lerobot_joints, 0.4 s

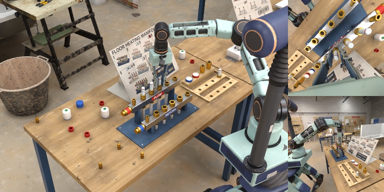R joints 20 62 83 86 -61 85 -107, 526 222 176, 0 1 -100, 18 98 1, 24. Torso joints 323. Base. Camera -743 958 1253, 70 -36 -62, -46 -89 0
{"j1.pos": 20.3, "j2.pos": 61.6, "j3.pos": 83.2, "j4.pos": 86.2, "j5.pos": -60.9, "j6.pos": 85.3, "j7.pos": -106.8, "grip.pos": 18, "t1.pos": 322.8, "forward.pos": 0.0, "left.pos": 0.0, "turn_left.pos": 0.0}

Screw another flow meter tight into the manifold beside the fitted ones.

{"j1.pos": 19.1, "j2.pos": 55.5, "j3.pos": 75.6, "j4.pos": 86.3, "j5.pos": -53.8, "j6.pos": 79.7, "j7.pos": -56.5, "grip.pos": 0, "t1.pos": 323.2, "forward.pos": 0.0, "left.pos": 0.0, "turn_left.pos": 0.0}
